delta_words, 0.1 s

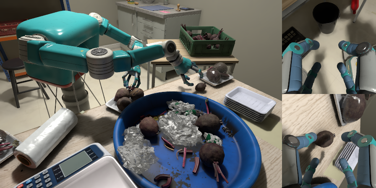R 260 409 734, 72 69 8, 56 -50 -66, 62, tips 0 -37 123, 38 0 123, 0 38 123, -37 0 123. L -61 519 826, -22 68 -70, -82 -52 -25, 50, tips 0 32 123, 32 0 123, 0 -32 123, -32 0 123. Camera 1203, 0 57 82, 100 0 0

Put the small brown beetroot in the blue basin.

R right 19 down 26 near 4 cw 1 close 1t500500500i500500500m500500500r500500500 L right 0 open 1t500500500i500500500m500499500r500500500
